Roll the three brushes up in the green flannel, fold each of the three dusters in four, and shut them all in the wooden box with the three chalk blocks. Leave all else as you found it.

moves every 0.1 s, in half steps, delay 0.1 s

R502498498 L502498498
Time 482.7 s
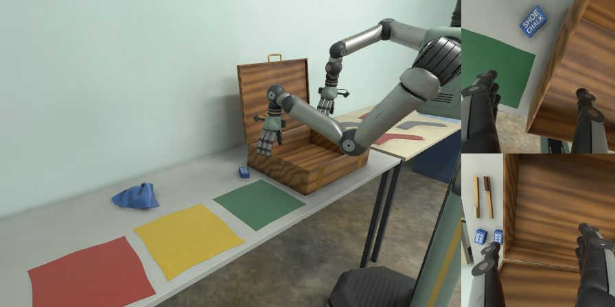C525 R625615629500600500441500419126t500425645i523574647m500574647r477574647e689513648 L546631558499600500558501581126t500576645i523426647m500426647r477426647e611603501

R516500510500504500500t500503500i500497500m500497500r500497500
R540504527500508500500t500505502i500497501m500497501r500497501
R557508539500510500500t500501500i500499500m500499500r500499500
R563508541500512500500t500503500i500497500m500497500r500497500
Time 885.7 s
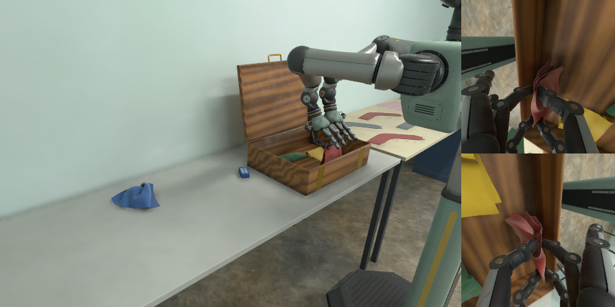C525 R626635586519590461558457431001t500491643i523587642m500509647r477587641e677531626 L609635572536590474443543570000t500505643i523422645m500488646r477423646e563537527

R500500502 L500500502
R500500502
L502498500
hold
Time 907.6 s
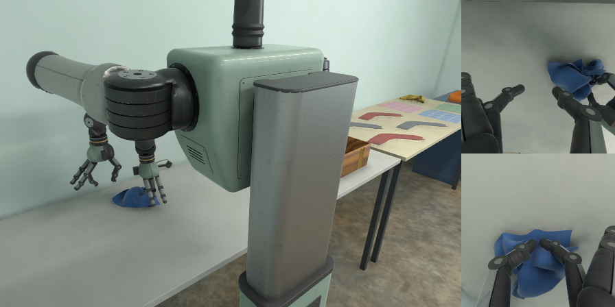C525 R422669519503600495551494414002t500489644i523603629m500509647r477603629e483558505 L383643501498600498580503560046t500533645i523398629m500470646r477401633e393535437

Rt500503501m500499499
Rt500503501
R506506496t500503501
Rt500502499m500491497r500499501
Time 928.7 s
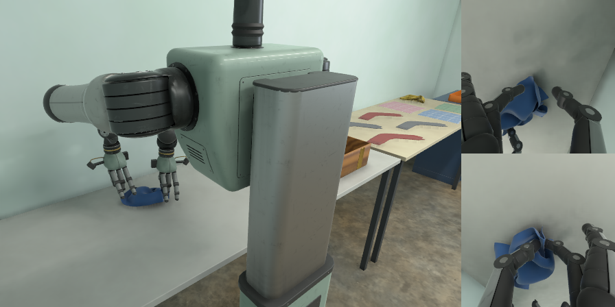C525 R436663518490599491551497414000t500496644i523578645m500513646r477589640e506551529 L393654507500600499431501573040t500530645i523398630m500473646r477400631e397556440

L514522500500476500500m500500501
L510524498500482500500t500496500i500501500m500504500r500501500
L508524498t500499501i500498498m500500501r500500499
L508526498t500496500m500503500
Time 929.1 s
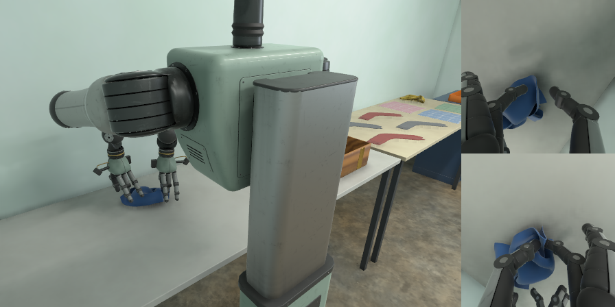C525 R436663518490599491551497414000t500496644i523578645m500513646r477589640e506551529 L395660508500600499422501563032t500527645i523402633m500477646r477401633e399560440

L506526498t500496499m500505499r500497497
L504524498t500499500m500501500r500496496
L504514496t500497499m500504499
Lt500500501m500498501r500496496
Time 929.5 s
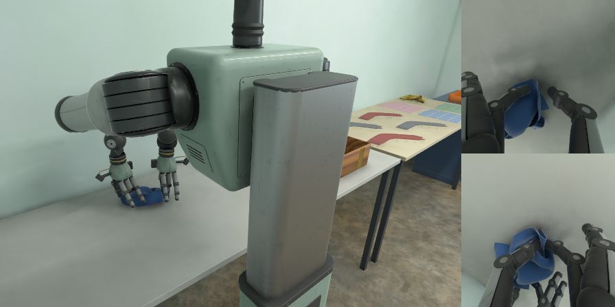C525 R436663518490599491551497414000t500496644i523578645m500513646r477589640e506551529 L396665507500600499422501563028t500524644i523401633m500479646r477402633e401562441

hold
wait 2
Li500496496r500496496
hold
hold
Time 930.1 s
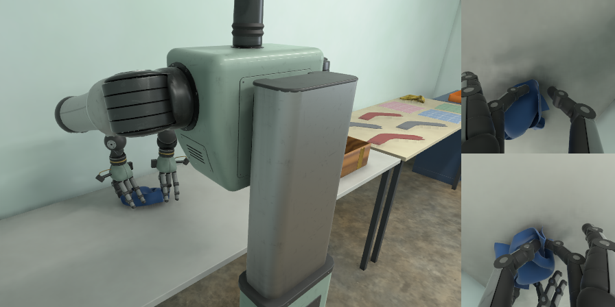C525 R436663518490599491551497414000t500496644i523578645m500513646r477589640e506551529 L396665508500600499422500563029t500524645i523401633m500478647r477402634e401563441

Lt500499500m500501500r500495495
Lt500495500m500504500
Lt500494500i500496496m500505500
Lt500494500m500505500
Lt500494500m500505500
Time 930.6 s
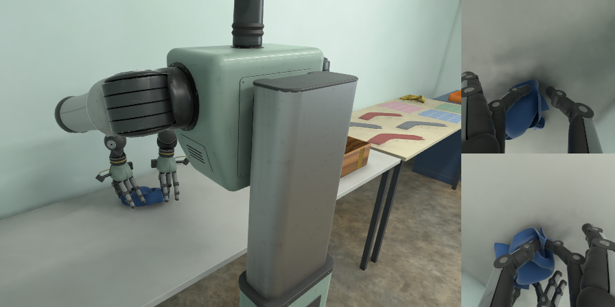C525 R436663518490599491551497414000t500496644i523578645m500513646r477589640e506551529 L396665508500600499422500563020t500520645i523402633m500482647r477402633e401563441

Lt500494500m500505500
Lt500494500m500505500
Lt500494500m500505500
Lt500494500m500505500
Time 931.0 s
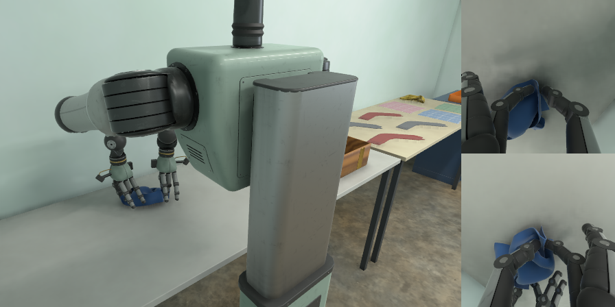C525 R436663518490599491551497414000t500496644i523578645m500513646r477589640e506551529 L396665507500600499422500563010t500514645i523402633m500487647r477402633e401563441

Lt500494500m500506500
Lt500494500m500506500
Lt500494500m500506500
Lt500493499m500507499
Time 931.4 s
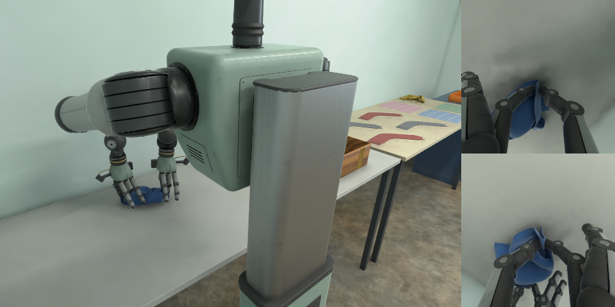C525 R436663518490599491551497414000t500496644i523578645m500513646r477589640e506551529 L396665507500600499422500563001t500509647i523402633m500491649r477402633e401563441

Lt500496498m500505498
Lt500486493i500497498m500520490r500497497
Lt500477487i500501500m500533480r500500499
Lt500471483i500504503m500541473r500503502
Li500506505m500540473r500504503
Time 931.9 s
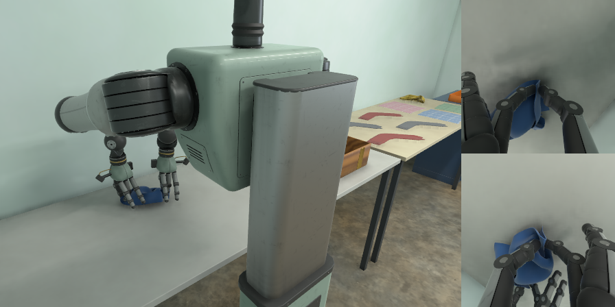C525 R436663518490599491551497414000t500496644i523578645m500513646r477589640e506551529 L396665507500600499422500563000t500509646i523402633m500491648r477404635e401563441

Li500507505r500504503
Li500507505
Li500506504r500501500
Li500507504
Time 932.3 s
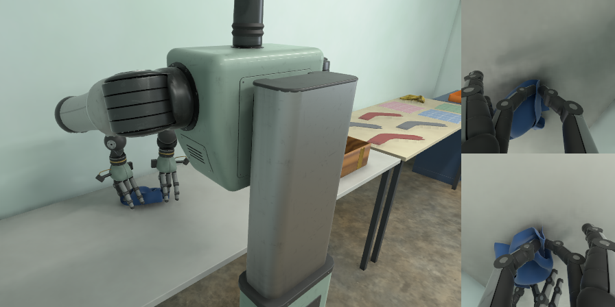C525 R436663518490599491551497414000t500496644i523578645m500513646r477589640e506551529 L396665508500600499422500563000t500509646i523410639m500491648r477411640e401563441

hold
hold
Li500505502r500496498
Li500505502
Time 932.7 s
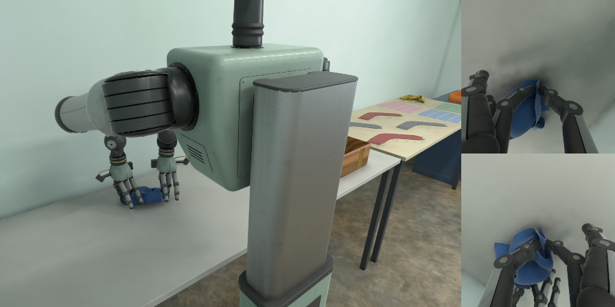C525 R436663518490599491551497414000t500496644i523578645m500513646r477589640e506551529 L396665507500600499422500563000t500509646i523416643m500491648r477415643e401563441

Li500505502
Li500504502
Lr500500499
Lr500501500
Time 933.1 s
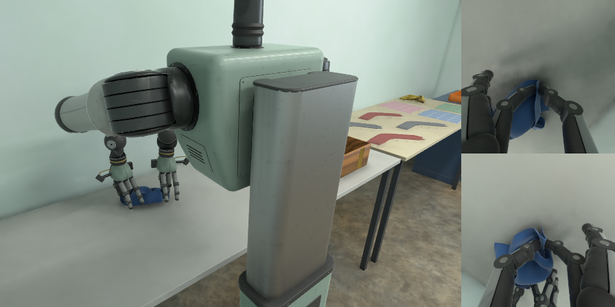C525 R436663518490599491551497414000t500496644i523578645m500513646r477589640e506551529 L396665507500600499422500563000t500509646i523422645m500491648r477412640e401563441

Lr500502501
Lr500506503
hold
hold
